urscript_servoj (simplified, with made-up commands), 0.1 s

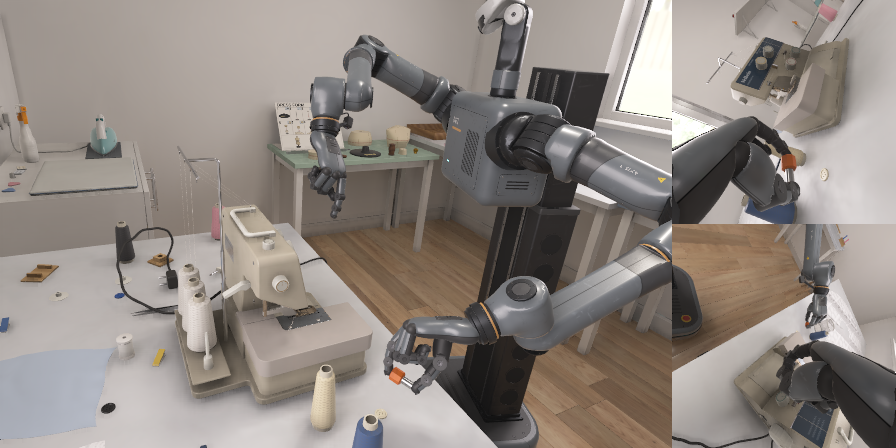R joints 113 33 -92 96 116 -49 -44, 516 145 1000, 40 -12 -91, -42 86 -30, 0, tips 35 77 95, 30 110 121, 6 40 65, -13 38 60. L joints -56 63 18 110 -20 8 53, 399 523 826, 47 26 -84, -84 43 -33, 20, tips 17 -21 123, 26 -70 125, 6 -45 64, -14 -42 57. Torso joints 597. Base. Camera 605 1051 1312, -14 -91 -38, -99 12 6
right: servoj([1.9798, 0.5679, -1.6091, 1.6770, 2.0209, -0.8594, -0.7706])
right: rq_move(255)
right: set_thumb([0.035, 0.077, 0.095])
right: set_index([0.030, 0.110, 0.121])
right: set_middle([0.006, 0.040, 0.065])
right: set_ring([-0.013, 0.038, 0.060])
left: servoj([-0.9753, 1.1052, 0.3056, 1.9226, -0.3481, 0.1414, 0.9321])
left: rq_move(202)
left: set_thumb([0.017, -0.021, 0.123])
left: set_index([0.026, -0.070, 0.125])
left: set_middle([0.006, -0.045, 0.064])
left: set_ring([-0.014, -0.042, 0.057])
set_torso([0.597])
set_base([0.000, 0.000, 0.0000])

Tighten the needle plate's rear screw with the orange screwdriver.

right: servoj([1.9805, 0.5677, -1.6095, 1.6775, 2.0203, -0.8592, -0.7698])
right: set_thumb([0.035, 0.077, 0.094])
right: set_index([0.029, 0.110, 0.120])
left: servoj([-0.9495, 0.9811, 0.2892, 1.8879, -0.4524, 0.2242, 0.7621])
left: rq_move(243)
left: set_thumb([0.019, -0.034, 0.121])
left: set_index([0.025, -0.058, 0.122])
left: set_ring([-0.013, -0.043, 0.057])
set_base([0.000, 0.000, -0.0001])
